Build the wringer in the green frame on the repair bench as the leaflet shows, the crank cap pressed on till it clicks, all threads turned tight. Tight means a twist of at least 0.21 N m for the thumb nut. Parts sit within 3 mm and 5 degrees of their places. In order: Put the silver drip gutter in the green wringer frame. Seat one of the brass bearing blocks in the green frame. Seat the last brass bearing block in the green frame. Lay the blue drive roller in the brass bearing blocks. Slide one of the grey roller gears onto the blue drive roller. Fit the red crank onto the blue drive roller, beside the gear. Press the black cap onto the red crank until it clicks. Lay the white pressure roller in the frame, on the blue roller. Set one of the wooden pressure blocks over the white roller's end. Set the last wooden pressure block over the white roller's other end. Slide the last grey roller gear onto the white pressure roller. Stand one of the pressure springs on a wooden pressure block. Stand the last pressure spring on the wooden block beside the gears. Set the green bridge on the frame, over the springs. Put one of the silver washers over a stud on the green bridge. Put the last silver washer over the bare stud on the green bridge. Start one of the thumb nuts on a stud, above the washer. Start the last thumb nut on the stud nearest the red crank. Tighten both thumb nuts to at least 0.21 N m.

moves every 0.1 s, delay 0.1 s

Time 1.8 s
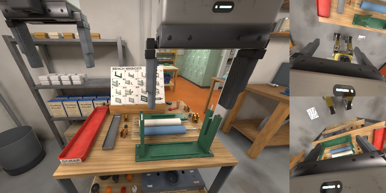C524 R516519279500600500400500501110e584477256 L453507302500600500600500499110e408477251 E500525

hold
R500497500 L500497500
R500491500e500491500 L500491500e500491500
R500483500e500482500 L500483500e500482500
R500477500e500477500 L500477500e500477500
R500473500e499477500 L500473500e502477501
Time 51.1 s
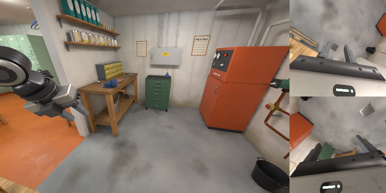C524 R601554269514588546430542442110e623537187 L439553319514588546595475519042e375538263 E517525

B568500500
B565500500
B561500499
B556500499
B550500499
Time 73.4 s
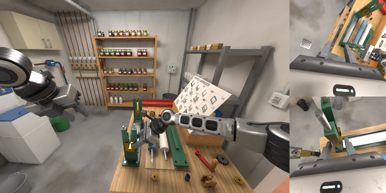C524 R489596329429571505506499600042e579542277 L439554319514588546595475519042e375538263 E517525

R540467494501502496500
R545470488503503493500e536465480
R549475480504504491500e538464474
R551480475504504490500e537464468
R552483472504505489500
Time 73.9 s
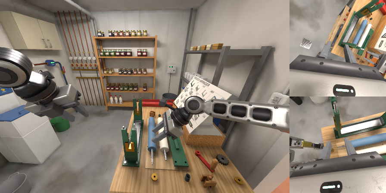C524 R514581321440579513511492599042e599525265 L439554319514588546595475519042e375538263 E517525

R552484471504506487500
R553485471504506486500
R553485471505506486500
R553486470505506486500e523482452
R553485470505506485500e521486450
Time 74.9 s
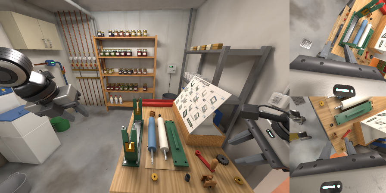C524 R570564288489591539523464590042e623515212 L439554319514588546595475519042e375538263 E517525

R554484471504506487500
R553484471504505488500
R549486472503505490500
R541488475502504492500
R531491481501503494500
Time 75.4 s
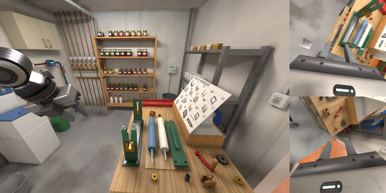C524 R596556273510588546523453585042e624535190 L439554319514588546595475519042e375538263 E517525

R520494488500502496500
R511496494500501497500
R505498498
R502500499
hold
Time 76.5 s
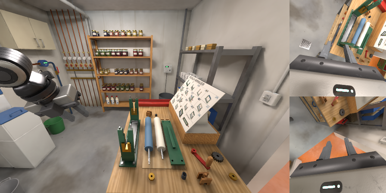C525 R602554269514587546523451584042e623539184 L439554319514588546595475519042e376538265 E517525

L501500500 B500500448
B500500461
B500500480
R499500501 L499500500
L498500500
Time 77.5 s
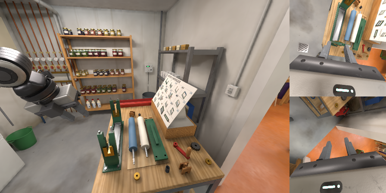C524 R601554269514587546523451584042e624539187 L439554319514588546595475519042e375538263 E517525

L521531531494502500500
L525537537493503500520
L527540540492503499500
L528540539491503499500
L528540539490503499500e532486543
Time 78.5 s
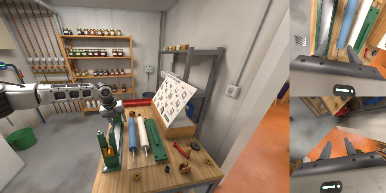C524 R601554269514587546523451584042e624539187 L465592356518597515597480516062e402528300 E517525

L521541526494502499500
L516537516496501499500
L510528508497501500500e522512509
L505518503e513506504
L502508501
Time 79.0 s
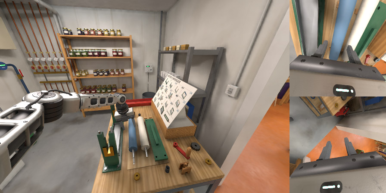C525 R601554269514587546523451584042e624539187 L475613368519598503597481515062e423538311 E517525

hold
hold
hold
hold
L501508507
L503516512500500499500
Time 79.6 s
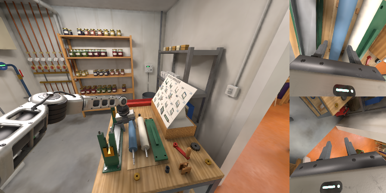C524 R601555269514587546523451584042e624539187 L475615368519598503597481515062e424540312 E517525

L505521510
L505521505
L504520501500500500500
L504519500
L503514501
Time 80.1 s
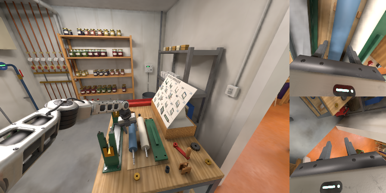C524 R601555269514587546523451584042e624539187 L477626372520598503597480515062e431548313 E517525

L502509501
hold
hold
L500500500
L500500500500500500460
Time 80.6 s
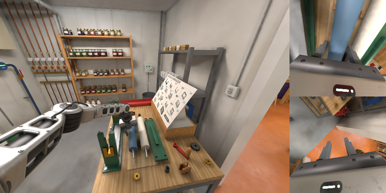C524 R601555269514587546523451584042e624539187 L478629372520598503597480515062e432549313 E517525

L500500500500500500460
L500500500500500500460
L500500500500500500490
L500500500500500500490
L500500500500500500490
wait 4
L500490500
L500480500
L501466501
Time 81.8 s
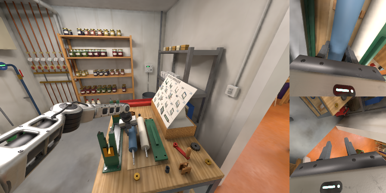C525 R601555269514587546523452584042e624539187 L478628371519598502597481515050e431547312 E517525

L499454500e488473500
L496445498e483468498
L492440495e480468495
L489439492e479470493
L488438491e480471491
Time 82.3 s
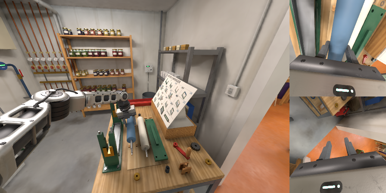C525 R601554269514587546523452584042e624539187 L476602370519598503597480515050e422532311 E517525

L487438490e481474490
L487438490e484474489
L486439490e486476489
L486444489e488479489
L488461490
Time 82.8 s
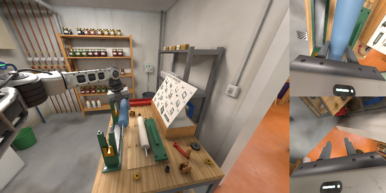C525 R601554269514587546523452584042e624539187 L468571365519598502597480515050e414519305 E517525

L490481492
L494497496
L498505499
L501505499
hold
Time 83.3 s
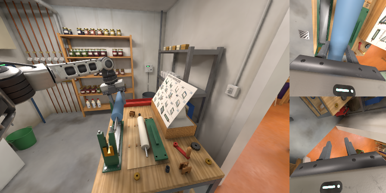C525 R601554269514587546523452584042e624539187 L465567362520598502597480515050e411519303 E517525

hold
L499496500
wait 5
L500496499
hold
hold
hold
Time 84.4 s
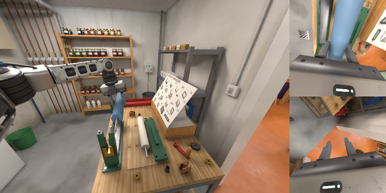C525 R601554269514587546523452584042e624539187 L465567362520598502597480515050e411519303 E517525

L486500496
L472504494
L467510494
L473514494
L485515496
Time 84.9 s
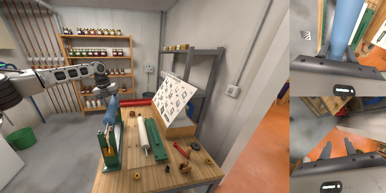C525 R602554269514587546523451584042e624539187 L453572360520598503597480515050e402523299 E517525

L495515498e496503498
L500517499e499502500
L501518500
L500518500
L500516499
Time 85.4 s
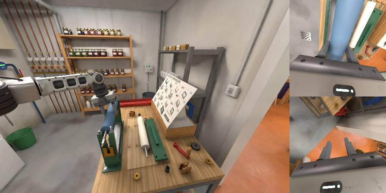C525 R601554269514587546523451584042e624539187 L452583360520598502597480515050e401526298 E517525

L500515499
L500514499
L500512500
L500511500
L500512500
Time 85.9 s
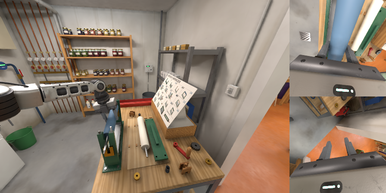C525 R601554269514587546523452584042e624539187 L452591360520598503597480515050e401529299 E517525

L500513499
L500513499
L500513499
L500517500
L500520500e503506503
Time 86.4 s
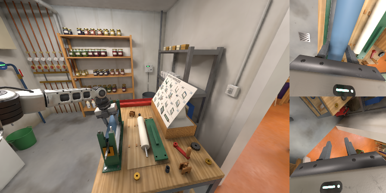C525 R601554269514587546523451584042e624539187 L452602360520598503597480515050e401533300 E517525

L499515499e502502502
L500507499501500500500
L500501500
hold
hold
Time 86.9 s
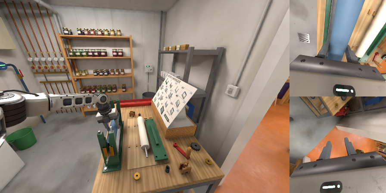C525 R601554269514587546523451584042e624539187 L452607360520598503597480515050e402534301 E517525

L500501499500500500512
hold
hold
hold
R499502502500500501500 L499499500
R498511512501502504500 L498491500
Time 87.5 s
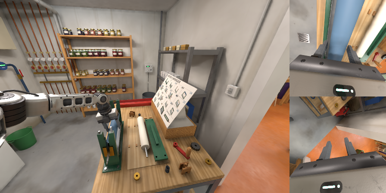C525 R601554270514587546523451584042e624539187 L452607360520598503597480515062e402534301 E517525

R496521524503503509500 L496481499
R493532535504505515500 L494469499501500500500
R491539542505507521525 L491459497503499501500
R490542546505509525500 L490454488506499501500
R489542546504510527500 L490454476509498501500
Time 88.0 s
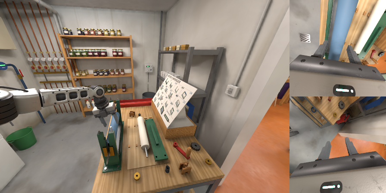C525 R598570286496586551543455579067e625535192 L449592359519598507597480515062e395529295 E517525

R489541546502509529500 L490458467511498501500
R489541546501508529500e503493540 L491461462512497501500
R490541547500508528500e501500547 L492464460513497501500
R490541546499507526500 L492465458513498501500
R491540546499506521500 L491466458512498501500
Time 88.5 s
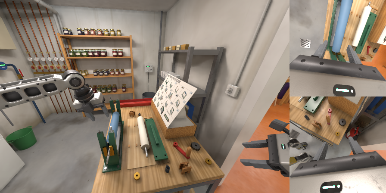C524 R592591311462575555570485569067e626532215 L443570340517594530597478514062e380531275 E517525

R491541546499504516500 L492468460510498501500
R491542546500502509500 L493473465508498501500
R490542545 L495478471506499500500
R488537538 L496485480503499500500
R486531530500501500500 L498491488
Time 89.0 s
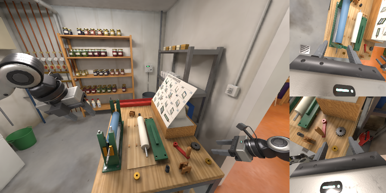C524 R588614334451567555575500566067e618547241 L439555321515588546596477514062e375537263 E517525

R489522520 L499496494500500500500
R492513512 L500499498
R496505505
hold
R500500501
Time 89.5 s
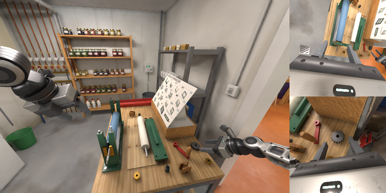C524 R583622342451567556575500566067e614552247 L439553319514587546596477514062e375537262 E517525

hold
hold
hold
R494507505501503500500
R488514511501506501500
R486518514
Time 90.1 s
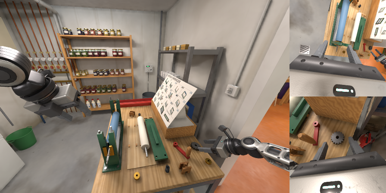C524 R581625344453566558578500563067e612554249 L439553319514587546596477514062e374537263 E517525

R489517514500502500500e485517512
R491513511e487516509
R494509507e491511506
R498504504e495505503
Re498502501
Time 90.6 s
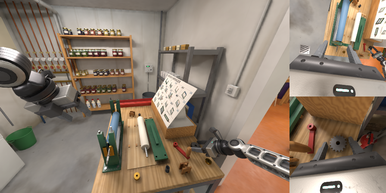C525 R577631349454567559579500561067e606561253 L439554319514587546596477514062e374537262 E517525

R500500500
hold
hold
R500500500500500500460
R500500500500500500460
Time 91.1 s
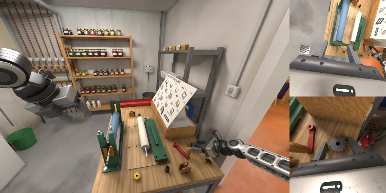C525 R577632349454566559579500561067e606562253 L439554319514588546596477514062e374538262 E517525

R500500500500500500460
R500500500500500500490
R500500500500500500490
R500500500500500500490
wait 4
R500488500500499499500
R500474500502497498500
R501456501507491493500
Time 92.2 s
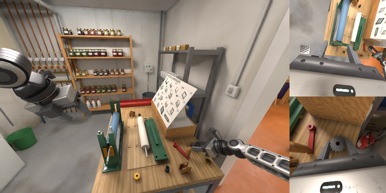C525 R577629349454567559578499562047e608558252 L439554319514588546596477514062e374537262 E517525

R498446499512484488500
R488446494516478484500
R475456486519475482500
R460473479521473481500e510483489
R450488473522471479500e506486493
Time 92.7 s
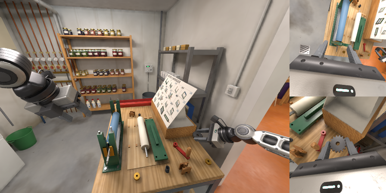C525 R570604345451564560548462579047e615545246 L439554319514587546596477514062e374538262 E517525

R445497470524470478500e501485501
R446499472525472478500e496480508
R458501477519478483500e493481511
R470500483513484489500e496492508
R477502486510488491500e500511500 Le501500499
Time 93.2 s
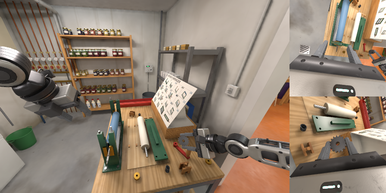C525 R544603332445559559490425566047e614537249 L439554319514587546596477514062e375537262 E517525

R478501488510489492500e502522496
R478501488512488491500e501527495
R466502482517483486500
R453503474523478482500
R446504471525477481500
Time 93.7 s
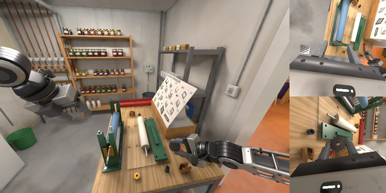C524 R528604323442557558458418539047e613552248 L439554319514587546596477514062e374537262 E517525

R445504471524479482500
R445505470520482485500e477526517
R446505470516486488500
R446505470509492493500
R445505470
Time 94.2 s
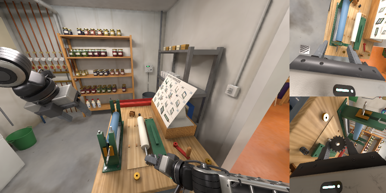C525 R499607308438553558431428491047e599568257 L439554319514588546596477514062e374537262 E517525

R446505469501499500500e456531514
R447505470e453528512
R454505474e456524508
R461504478e461520504
R473503484
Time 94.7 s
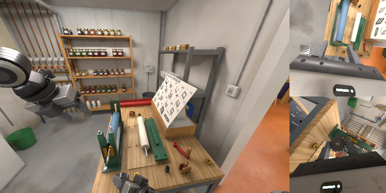C525 R472610293438552558430429489047e576582262 L439554319514588546596477514062e375537262 E517525

R483501490
R493500496
R498500498
hold
hold
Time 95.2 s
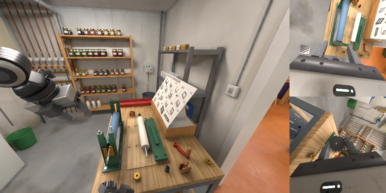C525 R465610289438552558430429489047e571585262 L439554319514587546596477514062e374537262 E517525

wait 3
R493494511
R486489522
R484489527e485484516
R488492525499500499500e488485514
R493495521e493490509
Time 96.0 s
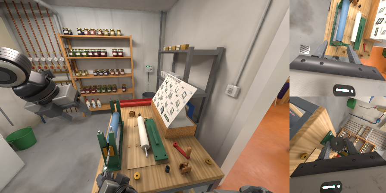C525 R460607298438553558430429489047e566579268 L439554319514587546596477514062e375537262 E517525

R497498517500500500500e497494505
R498499515
R498499514
R498499512
R499499509
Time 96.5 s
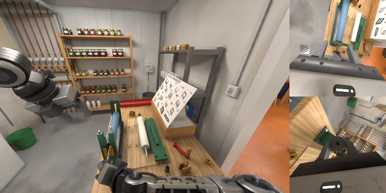C525 R458606307438553558430430490047e564577270 L439554319514587546596477514062e374537262 E517525

R499499505
hold
hold
hold
hold
R499500506
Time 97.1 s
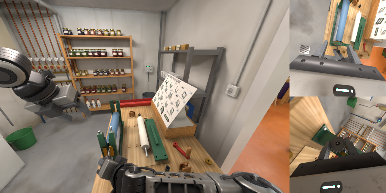C525 R458606309438553558430430490047e564576270 L439554319514587546596477514062e374537262 E517525

R498499512
R498499513
R499499509
R500499505
R500499502
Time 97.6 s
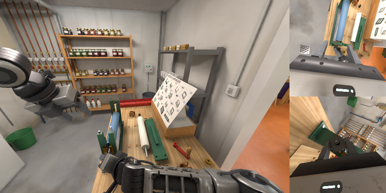C525 R457606314438553558430430490047e562575271 L439554319514587546596477514062e374537262 E517525

hold
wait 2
R499499505e499495503
R498499510
R498499511
R499499508
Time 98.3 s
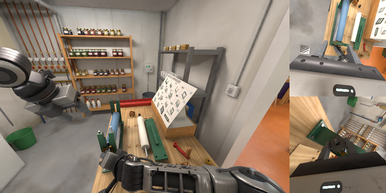C525 R456606317438553558430430490047e561573273 L439554319514587546596477514062e374537262 E517525

hold
hold
hold
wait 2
R500499502500500505500
R500498501499500509500
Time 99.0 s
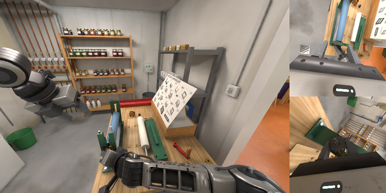C524 R456606318438553557430429489047e562574272 L439554319514587546596477514062e374537262 E517525

R501499501499500508500
R501499500500500506500
R501499500500500504500
hold
hold
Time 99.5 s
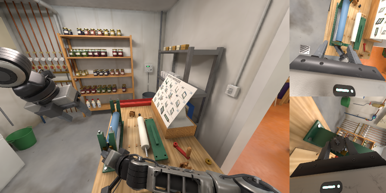C525 R456606317432546556439421490047e564578269 L439554319514587546596477514062e374537262 E517525

R500499500500501500514
hold
hold
hold
R502500499
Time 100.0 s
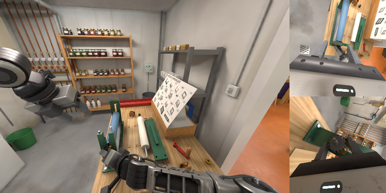C524 R456606317432546557439421491061e564578269 L439554319514587546596477514062e374537262 E517525

R508496494
R516490487e518495499
R526483479499500499500
R536478475499501497500 L503501501500501501500
R546477475498503495500e540484494 L514505504499503502500
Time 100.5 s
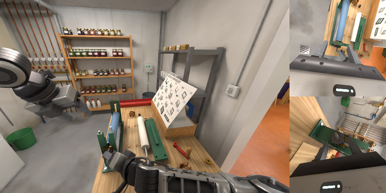C525 R465600311433547557438422492061e571576268 L439554319514587546596477514062e374537262 E517525

R553478478497504493500e543477493 L527509508499507503500
R558480482496505491500e544472491 L541514512499512504500
R560481485496506490500e543469489 L551518514498516505482e522471542
R560480494495506489500e540463487 L555520515498519506500e530470544
R560479503494507488500e537459485 L555519515499521507500e536473544
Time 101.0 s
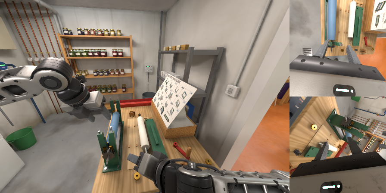C524 R497588300448561559426433503061e598560262 L462562326517590540599486491044e385524281 E517525

R561479511495507488500e534458481 L555520514499523506500
R561480514495507488500e532461477 L555519515498524506500
R563481512495507488500e529467472 L556519515498525506500
R564481507495507489500e527471467 L557519515499526505500
R564483501495506490500e526476462 L556520515500525504500
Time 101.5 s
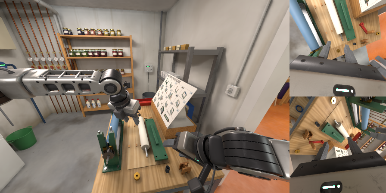C524 R531577305470575558415451519061e615541248 L491572333521594528586496449044e409517302 E517525

R563483496495506490500 L555519515500524503500
R563483491496506490500 L555519515500523502500
R563484487496505490500 L555521515500521502500e552511518
R561484481496505491500 L554523515500518502500e554513514
R560484477496506491500 L553524515500515501500e553516509
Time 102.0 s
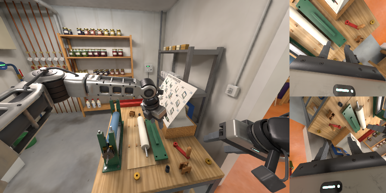C525 R561569300487583555410467530061e623535229 L518583340525595519562499422044e432521312 E517525

R557485472496506491500 L552527515501509500500
R554484468496505491500 L548531515
R547483461497504492500 L534540511
R540483456497504492500 L519548507
R533483459497504493500 L510547506
